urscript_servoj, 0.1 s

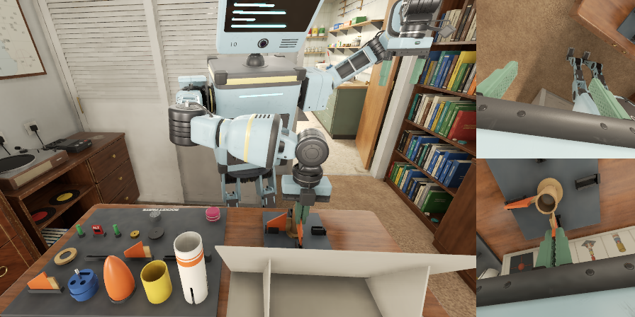R joints 103 10 -96 74 -87 85 -97, 515 -18 115, 0 0 -100, 33 94 0, 3. L joints 3 118 42 106 -53 109 -145, 317 392 420, 0 0 -100, 0 -100 0, 110. Torso joints 501. Base. Camera 910 -275 521, -87 20 -45, 23 97 -2
servoj([1.8046, 0.1714, -1.6807, 1.2876, -1.5149, 1.4810, -1.6936]) # right
rq_move(247) # right
servoj([0.0441, 2.0662, 0.7321, 1.8429, -0.9181, 1.8962, -2.5328]) # left
rq_move(0) # left
set_torso([0.501])
set_base([0.000, 0.000, 0.0000])

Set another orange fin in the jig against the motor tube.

servoj([1.7817, 0.1666, -1.6883, 1.2795, -1.5297, 1.4576, -1.7311]) # right
rq_move(254) # right
servoj([0.0448, 2.0651, 0.7321, 1.8430, -0.9179, 1.8965, -2.5329]) # left
